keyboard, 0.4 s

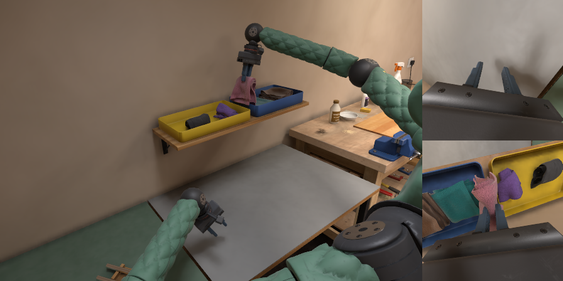R 144 317 1322, -23 96 -16, -78 -28 -56, 13. L -19 776 822, 40 88 26, -74 47 -48, 43. Camera 856, -3 43 90, 100 6 0

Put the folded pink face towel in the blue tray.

R> d20 f15 w14 k2 j2 x3
